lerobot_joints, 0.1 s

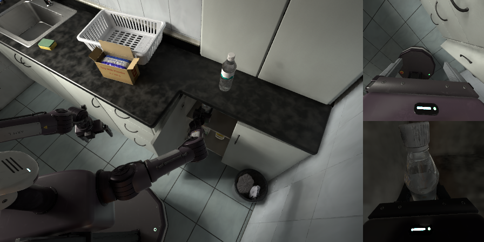R joints 53 72 -109 65 24 -31 115, 539 -694 553, 74 -58 -34, -62 -78 0, 58. L joints 153 -6 -126 108 -27 46 -149, 369 -70 798, 0 0 -100, 0 -100 0, 110. Torso joints 461. Camera -121 -430 1665, 48 -6 -88, -23 -97 -6
{"right_j1.pos": 52.9, "right_j2.pos": 72.4, "right_j3.pos": -108.5, "right_j4.pos": 65.4, "right_j5.pos": 24.2, "right_j6.pos": -31.2, "right_j7.pos": 115.1, "right_grip.pos": 53, "left_j1.pos": 152.5, "left_j2.pos": -6.3, "left_j3.pos": -126.1, "left_j4.pos": 108.3, "left_j5.pos": -27.3, "left_j6.pos": 46.4, "left_j7.pos": -148.6, "left_grip.pos": 100, "t1.pos": 460.8}

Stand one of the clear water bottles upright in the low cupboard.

{"right_j1.pos": 53.0, "right_j2.pos": 72.6, "right_j3.pos": -108.4, "right_j4.pos": 65.7, "right_j5.pos": 24.2, "right_j6.pos": -31.3, "right_j7.pos": 114.9, "right_grip.pos": 42, "left_j1.pos": 152.5, "left_j2.pos": -6.3, "left_j3.pos": -126.1, "left_j4.pos": 108.4, "left_j5.pos": -27.3, "left_j6.pos": 46.4, "left_j7.pos": -148.6, "left_grip.pos": 100, "t1.pos": 461.0}
